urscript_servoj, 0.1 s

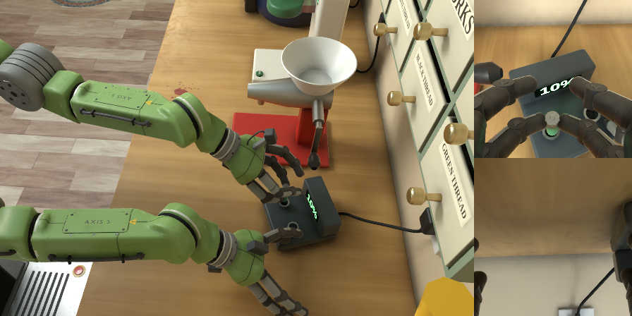R joints -8 46 11 30 165 40 88, 859 -108 48, 79 5 -61, -5 100 2, 126, tips 18 -74 147, 18 74 146, -18 74 147, -18 -74 147. L joints -13 41 27 27 2 -50 117, 849 47 109, 78 -5 -62, -7 -100 0, 27, tips 18 22 147, 18 -22 146, -18 -12 143, -18 12 143. Torso joints 772. Camera 785 -408 778, -6 61 -79, 100 8 -1
servoj([-0.1315, 0.7962, 0.1921, 0.5213, 2.8738, 0.6916, 1.5315]) # right
rq_move(0) # right
set_thumb([0.018, -0.074, 0.147]) # right
set_index([0.018, 0.074, 0.146]) # right
set_middle([-0.018, 0.074, 0.147]) # right
set_ring([-0.018, -0.074, 0.147]) # right
servoj([-0.2349, 0.7070, 0.4672, 0.4732, 0.0396, -0.8801, 2.0408]) # left
rq_move(199) # left
set_thumb([0.018, 0.022, 0.147]) # left
set_index([0.018, -0.022, 0.146]) # left
set_middle([-0.018, -0.012, 0.143]) # left
set_ring([-0.018, 0.012, 0.143]) # left
set_torso([0.772])

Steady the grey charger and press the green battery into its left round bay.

servoj([-0.1366, 0.8080, 0.1772, 0.5075, 2.8494, 0.6832, 1.5481]) # right
set_index([0.018, 0.074, 0.147]) # right
servoj([-0.2336, 0.7151, 0.4505, 0.4674, 0.0333, -0.8599, 2.0372]) # left
set_thumb([0.018, 0.021, 0.146]) # left
set_middle([-0.018, 0.000, 0.138]) # left
set_ring([-0.018, 0.001, 0.138]) # left
